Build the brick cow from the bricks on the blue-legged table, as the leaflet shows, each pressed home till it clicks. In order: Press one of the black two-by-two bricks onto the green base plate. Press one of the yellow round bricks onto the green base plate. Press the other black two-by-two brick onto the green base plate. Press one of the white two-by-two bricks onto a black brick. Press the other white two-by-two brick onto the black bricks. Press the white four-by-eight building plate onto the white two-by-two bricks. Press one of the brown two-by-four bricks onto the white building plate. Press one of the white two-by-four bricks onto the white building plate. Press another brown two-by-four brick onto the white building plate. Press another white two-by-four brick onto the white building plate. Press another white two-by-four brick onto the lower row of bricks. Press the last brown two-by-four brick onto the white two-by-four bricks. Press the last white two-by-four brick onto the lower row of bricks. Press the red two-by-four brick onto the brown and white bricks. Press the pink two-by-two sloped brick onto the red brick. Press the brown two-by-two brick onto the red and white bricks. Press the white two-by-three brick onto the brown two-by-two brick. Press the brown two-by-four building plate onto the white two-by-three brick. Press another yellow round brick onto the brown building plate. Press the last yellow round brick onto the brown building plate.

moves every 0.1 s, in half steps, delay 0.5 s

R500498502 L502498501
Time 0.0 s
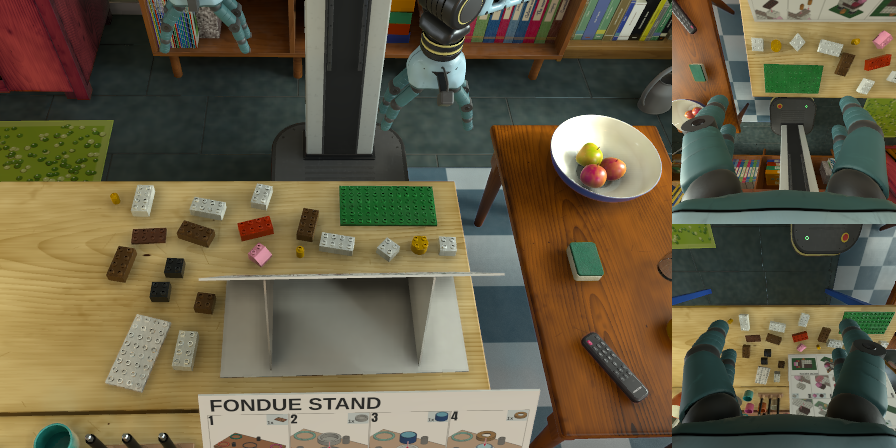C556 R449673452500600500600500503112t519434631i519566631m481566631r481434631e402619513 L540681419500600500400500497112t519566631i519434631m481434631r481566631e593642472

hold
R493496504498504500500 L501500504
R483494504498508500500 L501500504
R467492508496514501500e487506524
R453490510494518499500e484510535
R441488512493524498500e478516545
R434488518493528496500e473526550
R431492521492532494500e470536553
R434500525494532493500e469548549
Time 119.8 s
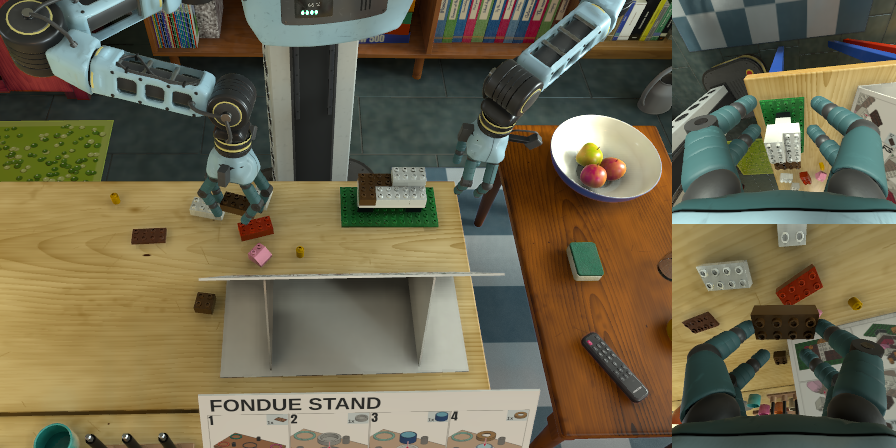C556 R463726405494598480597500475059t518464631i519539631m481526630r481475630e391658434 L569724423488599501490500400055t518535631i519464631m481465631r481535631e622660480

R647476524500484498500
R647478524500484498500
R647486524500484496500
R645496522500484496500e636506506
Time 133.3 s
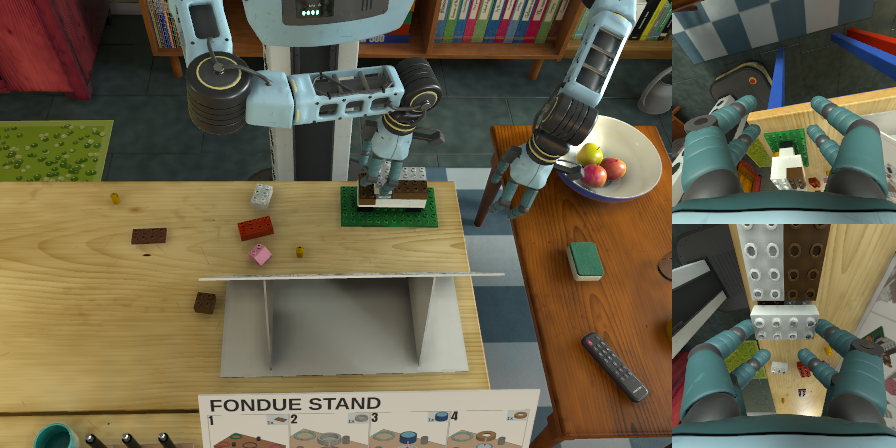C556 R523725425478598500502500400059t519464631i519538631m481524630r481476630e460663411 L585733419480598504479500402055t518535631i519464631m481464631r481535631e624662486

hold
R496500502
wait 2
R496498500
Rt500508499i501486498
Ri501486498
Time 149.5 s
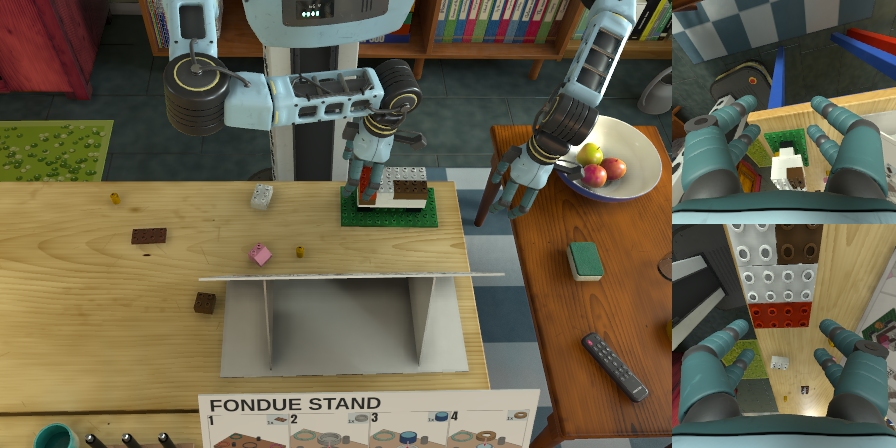C556 R514724424478598501497500400073t519455631i519545631m481544631r481457631e450662410 L585733419480598504479500402055t518535631i519464631m481464631r481535631e624662486

R379550441498544502500t500512500i500488500m500488500r500512500e406506540
R392550449498542502500t500512500i500488500m500488500r500512500
R416550460498536500500t500511500i500488500m500489500r500511500
R441546472500528500500t500504499i500493499m500493499r500507499
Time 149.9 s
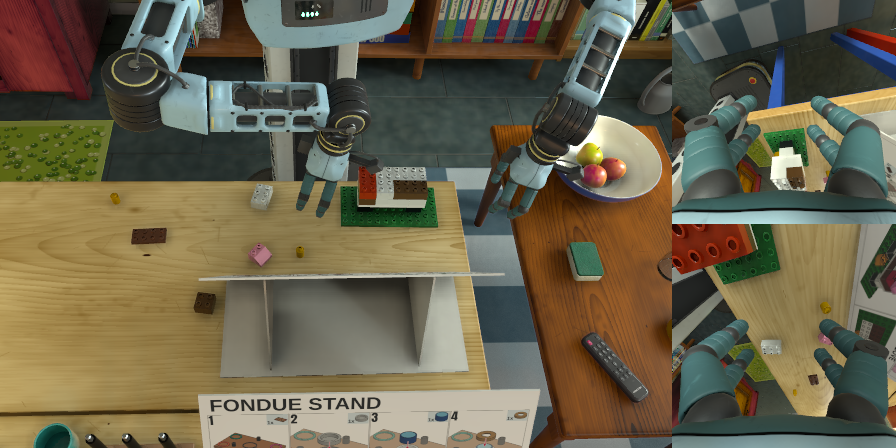C556 R494725413480598505475500403073t519455631i519545631m481544631r481456631e429662411 L585733419480598504479500402055t518535631i519464631m481464631r481535631e624662486

R467532485t500515496i500477494m500477494r500523494
R486518493t500505499i500492499m500493499r500507499
R496508498498502500500t500515497i500478494m500479494r500521494
R498504500t500494502i500508502m500509502r500491502
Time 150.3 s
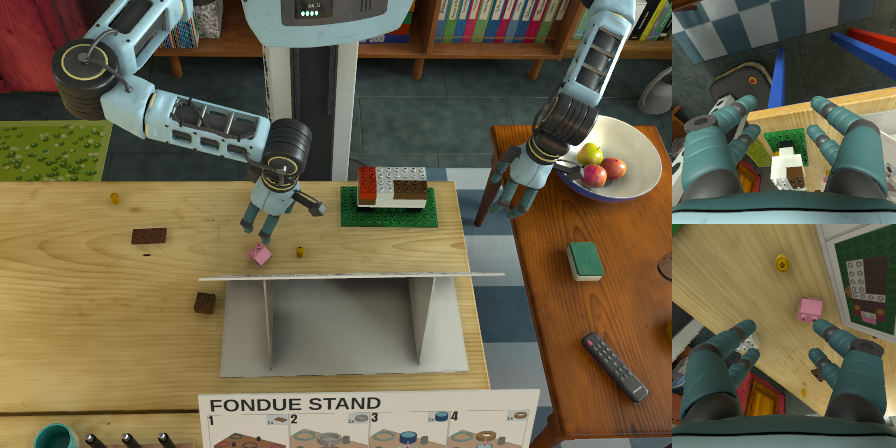C556 R473733403482598510451500413055t519465631i519536631m481535631r481465631e411664418 L585733419480598504479500402055t518535631i519464631m481464631r481535631e624662486

R498502502
hold
Rm500507502r500493502
Ri500503501
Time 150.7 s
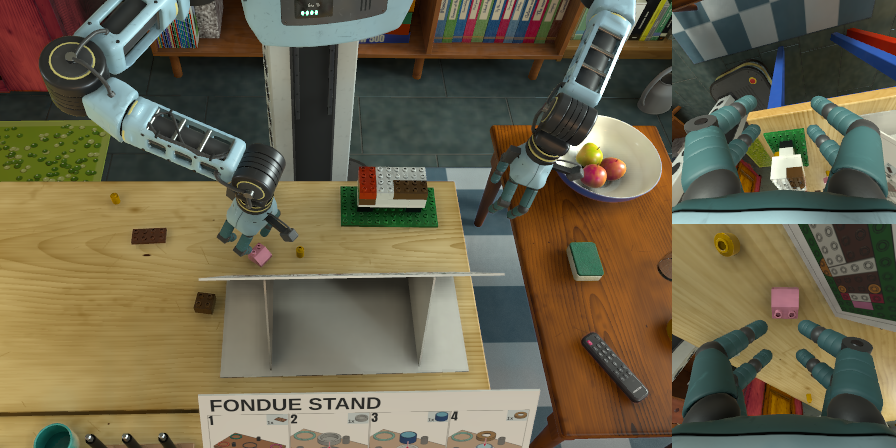C556 R465740399484598513441501419026t519478629i519520629m481519628r481481629e406665420 L585733419480598504479500402055t518535631i519464631m481464631r481535631e624662486

hold
hold
R500514502
R500526502500502500500
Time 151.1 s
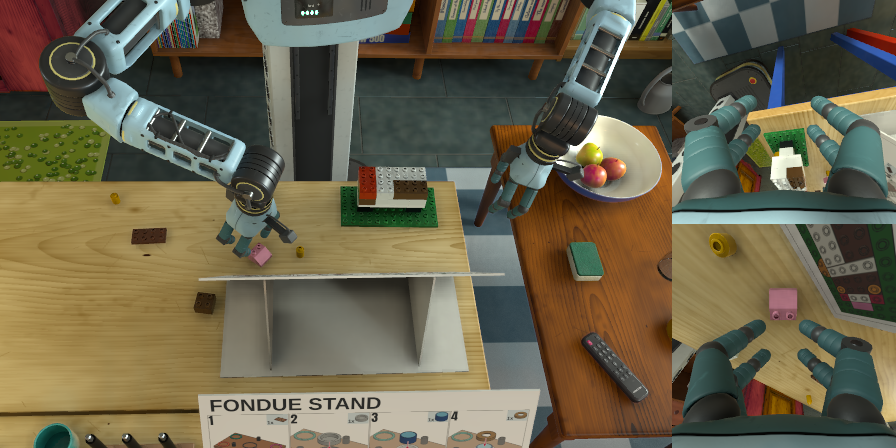C556 R465740399484598512440500420036t519473631i519525630m481525630r481475630e406666421 L585733419480598504479500402055t518535631i519464631m481464631r481535631e624662486

R500532502
R500528502
R500518502
R500510502t500504500i500495500m500495500r500506500
hold
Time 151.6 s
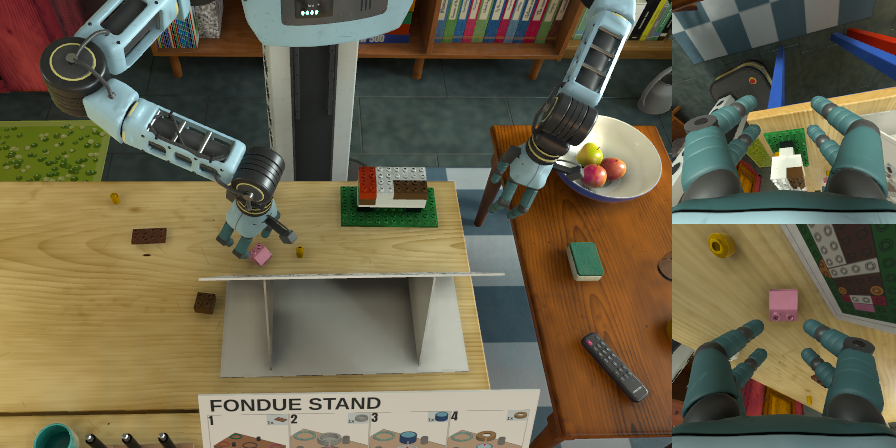C556 R465742399484598512440500420040t519472631i519528631m481528631r481472631e406666421 L585733419480598504479500402055t518535631i519464631m481464631r481535631e624662486

Rt500505500i500495500m500495500
Rt500504500i500496500m500495500r500504500
Rt500501500i500497499m500497499r500503499
Rt500504499i500492498m500492498r500508498
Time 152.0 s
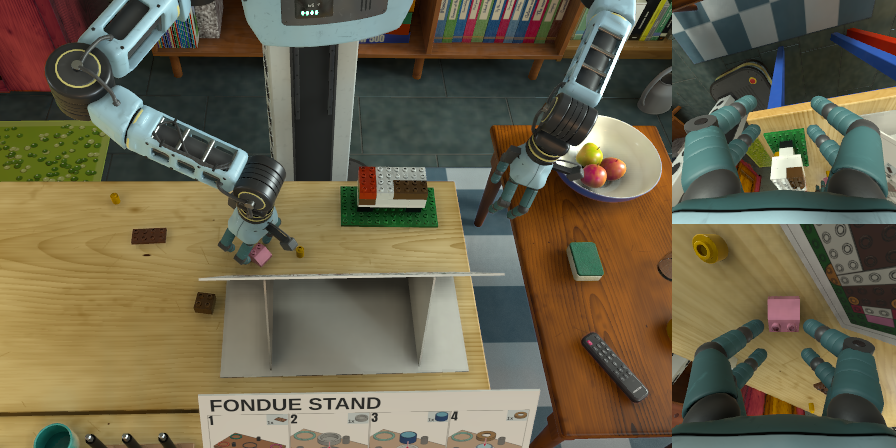C556 R465746399484598513440500420040t519472631i519528631m481528631r481472631e407668420 L585733419480598504479500402055t518535631i519464631m481464631r481535631e624662486

Rt500506498i500489497m500490497r500510497
R498496502i500491497
R500488502t500507498i500490497m500494498r500506498
R504470504500498500500
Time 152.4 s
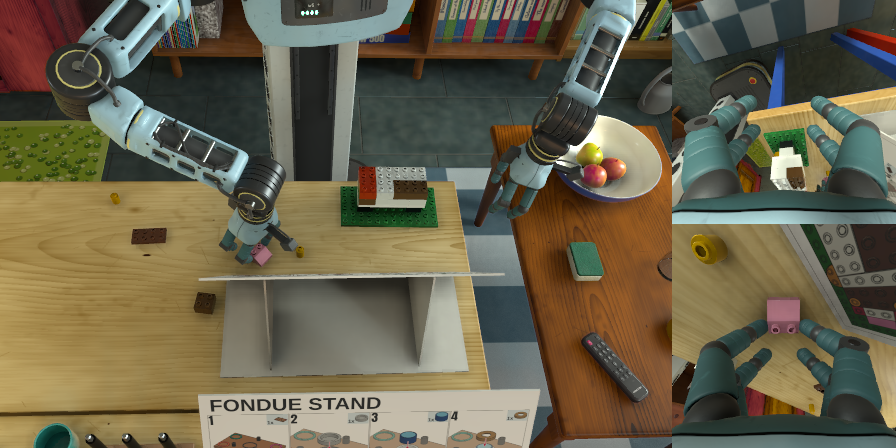C556 R465747399484598513440500420030t519477631i519523631m481522631r481478631e408668420 L585733419480598504479500402055t518535631i519464631m481464631r481535631e624662486

R512454507500490500500
R525444513500466500500
R537440520500438500500
R549444526500406500500e537472476
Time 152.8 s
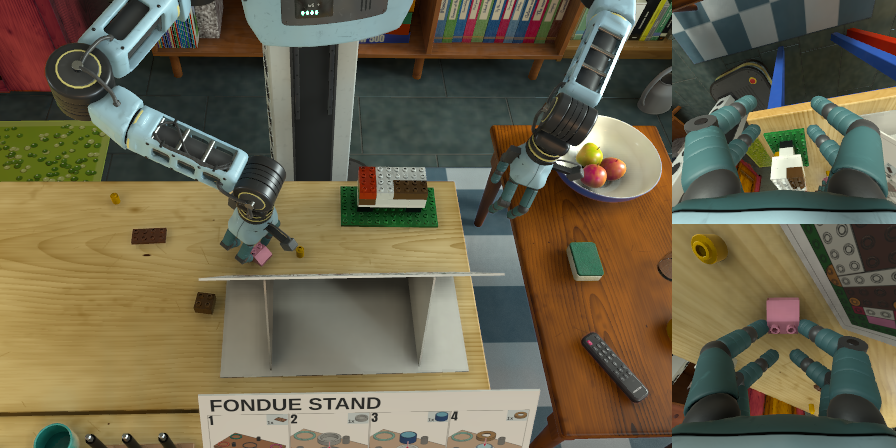C556 R465746399484598512440500420027t519478630i519521631m481513629r481487629e407668420 L585733419480598504479500402055t518535631i519464631m481464631r481535631e624662486

R555450530500382502500
R559456531500368502500
R561458533500362500500
R561462533500360500500e539474482
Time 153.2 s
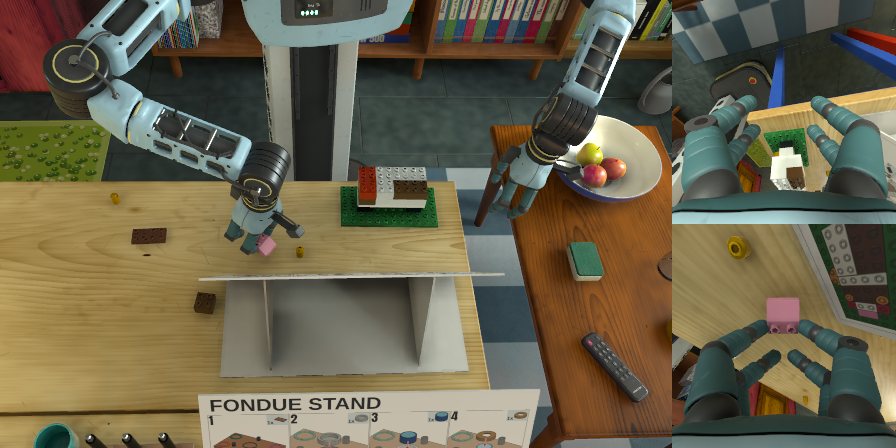C556 R468739400483598510449500414027t519478630i519521631m481511628r481489628e408666420 L585733419480598504479500402055t518535631i519464631m481464631r481535631e624662486

R562466535500360500500
R562468535502360502500
R564470535502360500500
R565472533500360500500e526478493
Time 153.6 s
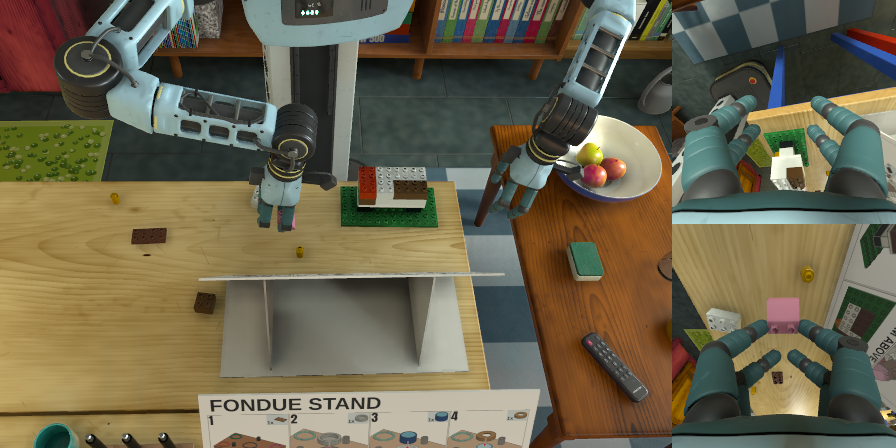C556 R478730404479598496516499401027t519478630i519521631m481511628r481489628e414662416 L585733419480598504479500402055t518535631i519464631m481464631r481535631e624661486

R563474533500360500500e520478493 Le500500498
R563474533500360500500e520480495
R565476533500360500500e520484495
R565480533500360500500e524488495
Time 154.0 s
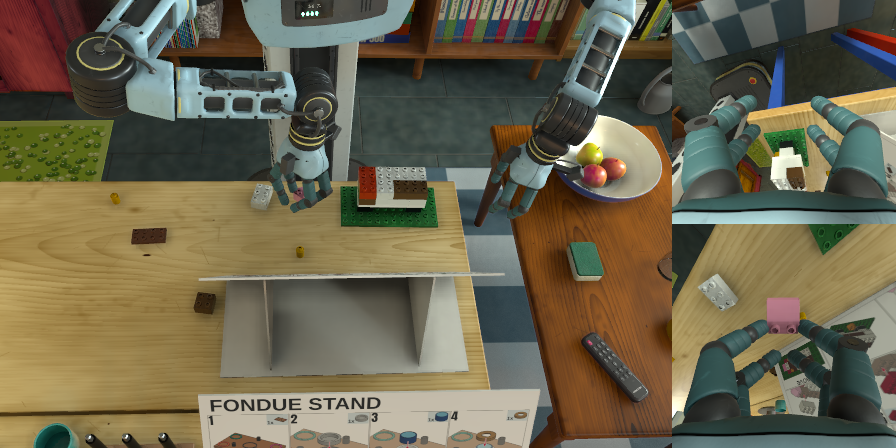C556 R489724410489598482584500446027t519478630i519521631m481511628r481489628e420658413 L585733419480598504479500402055t518535631i519464631m481464631r481535631e624662486

R567482531500360500500
R567486531502360500500
R567492531502366498500
R563502529500390498500
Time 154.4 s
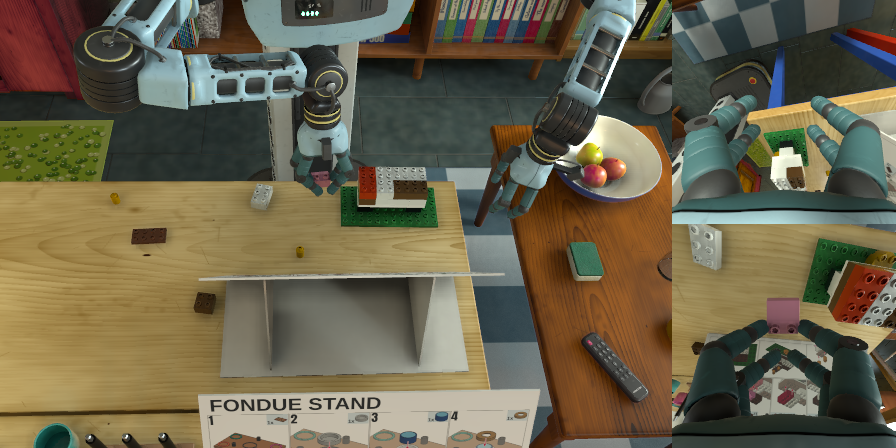C556 R501720415505598480597500526027t519478630i519521631m481511628r481489628e424654412 L585733419480598504479500402055t518535631i519464631m481464631r481535631e624662486

R555512528500416498500
R539520520500450498500
R521524513500476498500
R508520506e514504499
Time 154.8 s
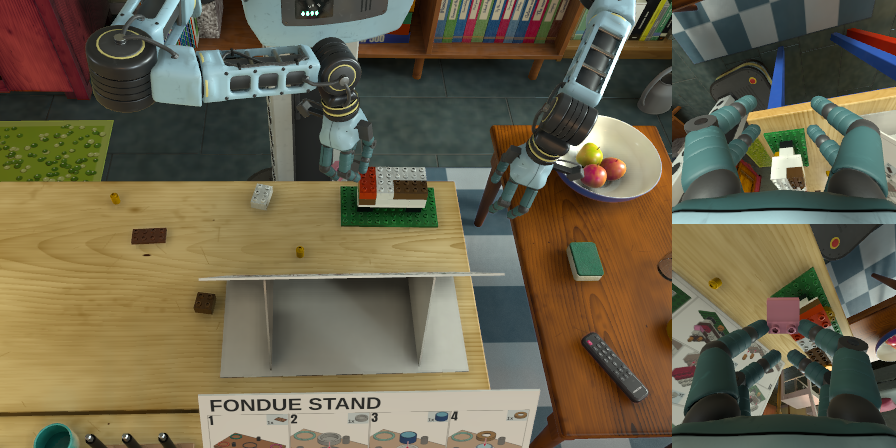C556 R513717421517598490546501589027t519478630i519521631m481511628r481489628e428653411 L585733419480598504479500402055t518535631i519464631m481464631r481535631e624662486

R500512504
hold
hold
hold
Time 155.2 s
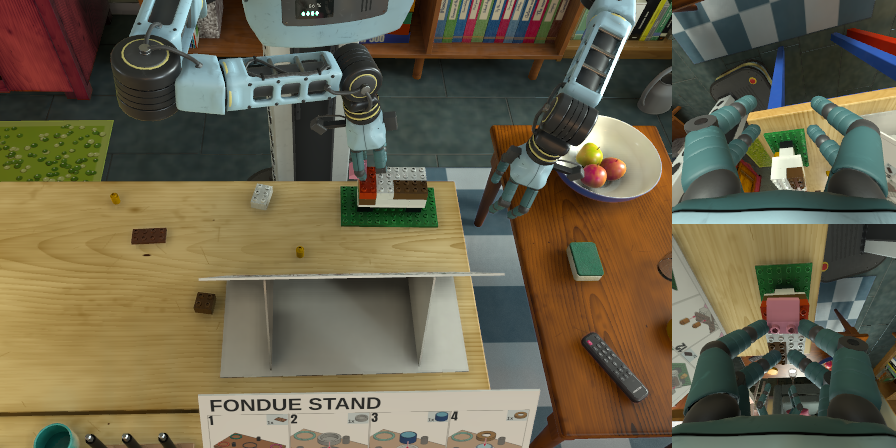C556 R522719425520598500501500600027t519478630i519521631m481511628r481489628e436655409 L585733419480598504479500402055t518535631i519464631m481464631r481535631e624662486

R498502500t500514495i500479492m500489495r500511495
Rt500524490i500465482m500475486r500525486
Rt500531485i500456472m500469478r500532478
R498502502i500456471m500473480r500527480
Ri500455470m500473480r500527479
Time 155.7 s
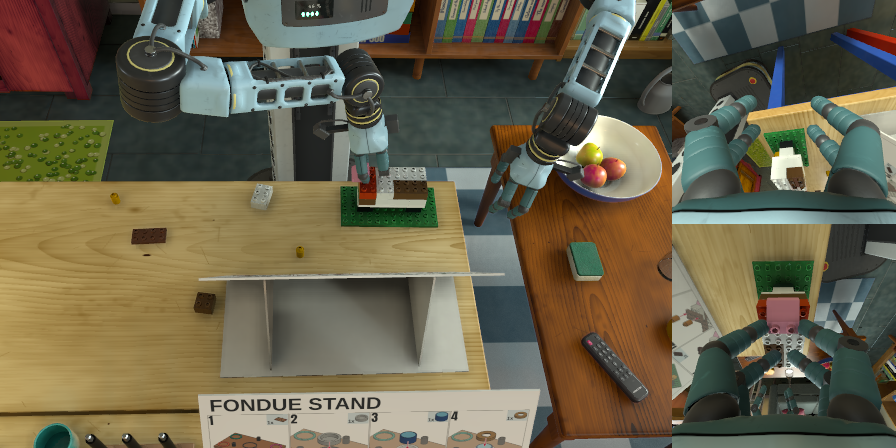C556 R523721425521598500500500600027t519478630i519521631m481511628r481489628e438656409 L585733419480598504479500402055t518535631i519464631m481464631r481535631e624662486

hold
hold
R498500500500498500500
R498502500
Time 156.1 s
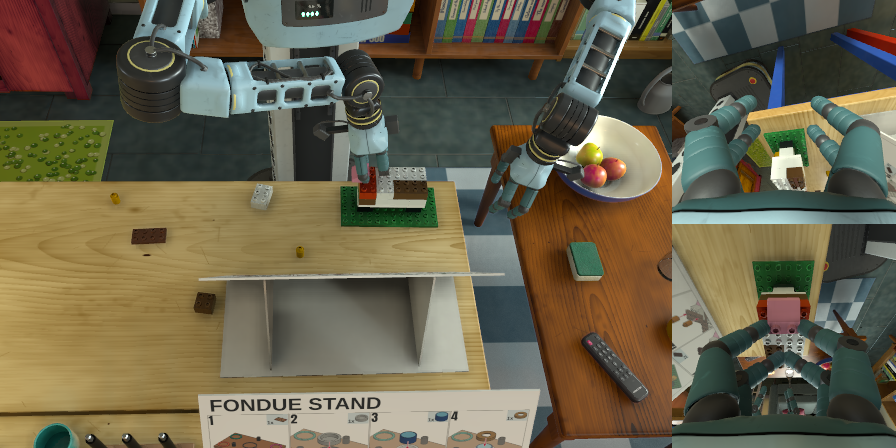C556 R523722425521598500500500600024t519480630i519520631m481505626r481496625e438656409 L585733419480598504479500402055t518535631i519464631m481464631r481535631e624662486

R498504500
R498506502
R498506502
R498508502
R498510502
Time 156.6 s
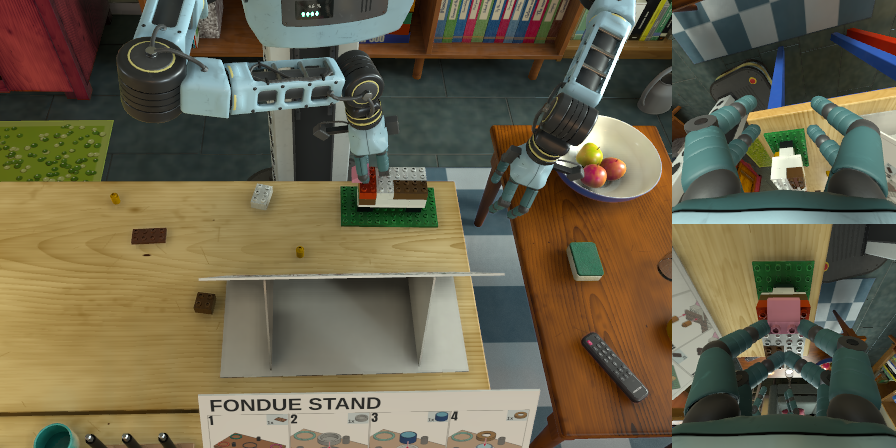C556 R523722425521598500499500600024t519480630i519520631m481505626r481496625e438656409 L585733419480598504479500402055t518535631i519464631m481464631r481535631e624662486

R498510502
R498512502
R498514502
R498514502
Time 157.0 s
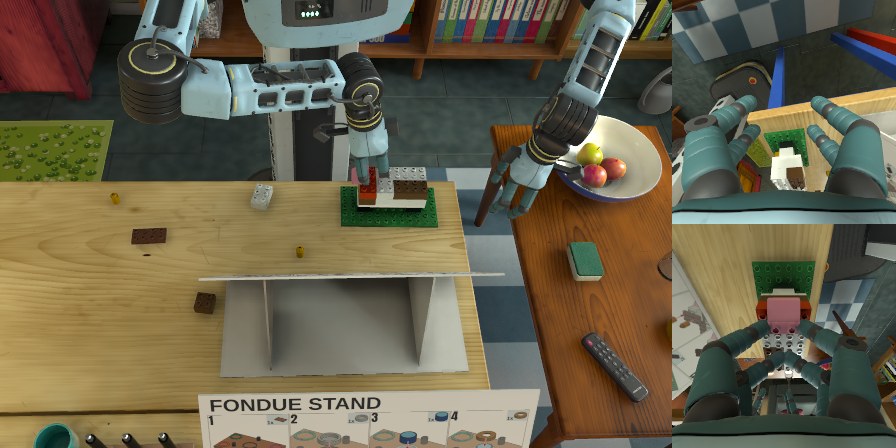C556 R523723425521598500499500600024t519480630i519520631m481505626r481496625e438656409 L585733419480598504479500402055t518535631i519464631m481464631r481535631e624662486

R498514502
hold
hold
R498508502
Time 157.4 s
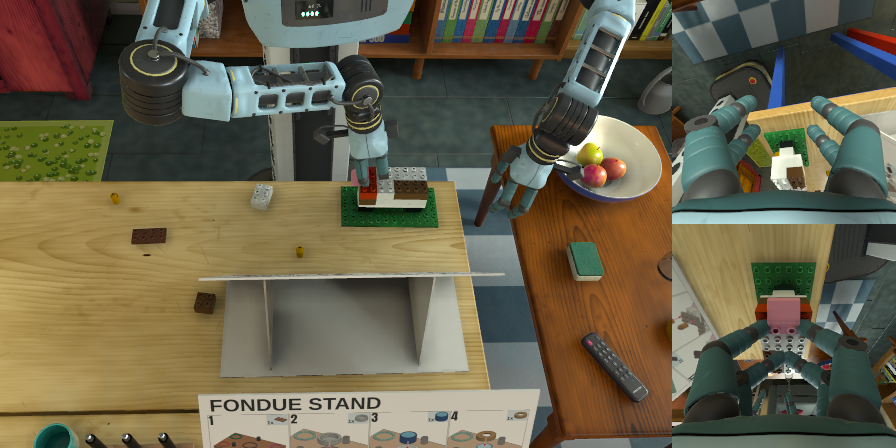C556 R523725425521598500499500600024t519480630i519520631m481505626r481496625e438657409 L585733419480598504479500402055t518535631i519464631m481464631r481535631e624662486

R498502502t500524490i500464481m500478486r500521486
R498500502t500508498i500487496m500492496r500508496
Rt500499500i500501500m500501500r500499500
Rt500497500i500503500m500503500r500497500
Rt500495500i500504500m500505500r500496500
Rt500492501i500507500m500514503r500485503
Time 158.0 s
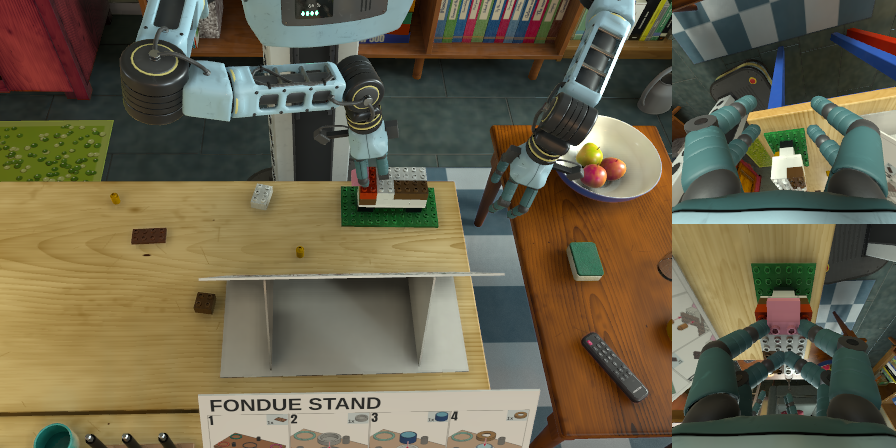C556 R523725425520598500499500600024t519479630i519520630m481505626r481496625e439657409 L585733419480598504479500402055t518535631i519464631m481464631r481535631e624662486

Rt500493501m500516504r500483504
Rt500498501i500503500m500515504r500484504
R496498500m500510502r500490502
R496490500m500506501r500494501
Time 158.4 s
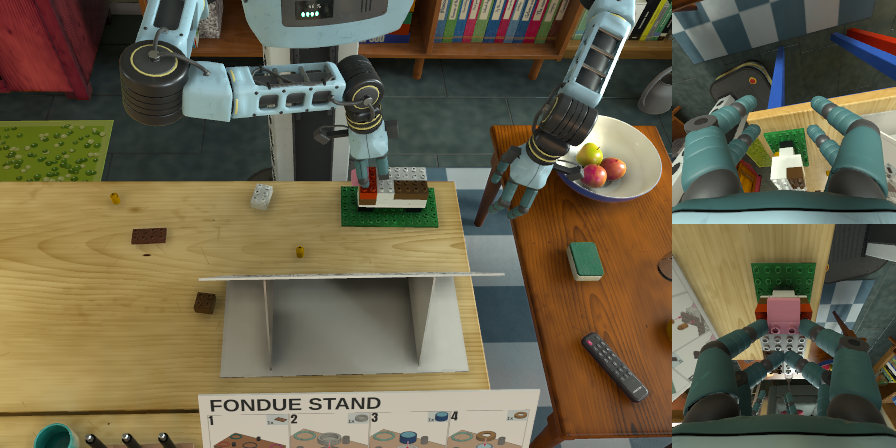C556 R523725425520598500499500600029t519477630i519522631m481507626r481493626e438657409 L585733419480598504479500402055t518535631i519464631m481464631r481535631e624662486

R492476498
R469458485m500502501r500498501
R441444467
R404448446
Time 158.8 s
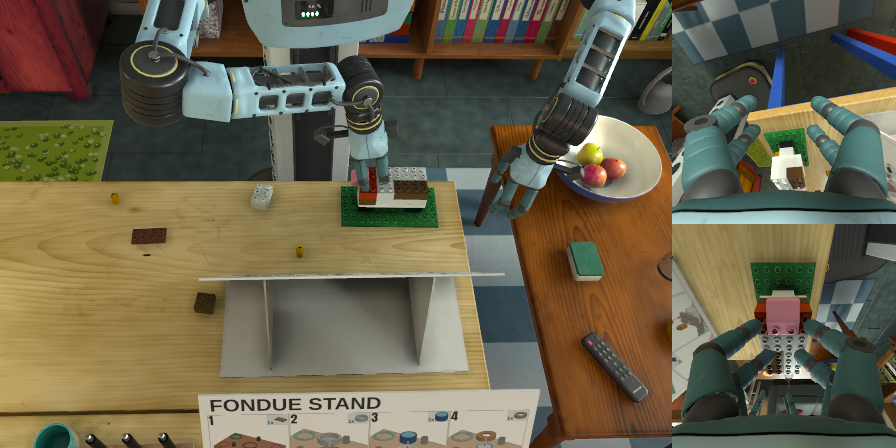C556 R523725425521598500499500600042t519470631i519528631m481522630r481479630e438657409 L585733419480598504479500402055t518535631i519464631m481464631r481535631e624662486

R377460431e373486537
R361478422e366492552
R354492420500502504500e373496561
R353508424500504508500
